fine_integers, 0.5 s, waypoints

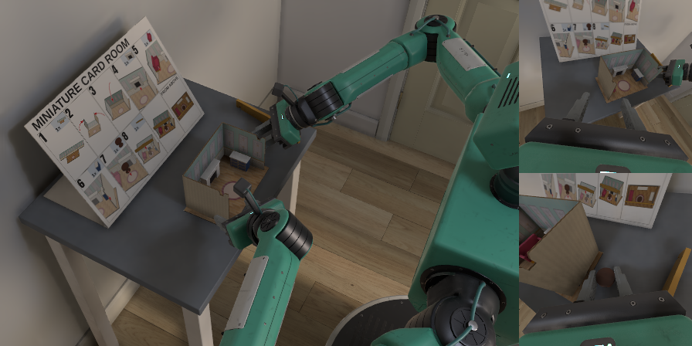R 611 -155 26, 67 41 -62, 53 -85 0, 32. L 507 135 158, 67 -40 -62, -50 -86 2, 60. Base. Camera 184 718 1103, 27 -57 -78, -90 -44 2
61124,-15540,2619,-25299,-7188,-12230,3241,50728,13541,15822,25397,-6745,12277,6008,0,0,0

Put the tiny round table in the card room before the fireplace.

56241,-15140,4788,-25994,-6044,-12566,2458,50741,13545,15816,25387,-6729,12261,6008,2,4,0
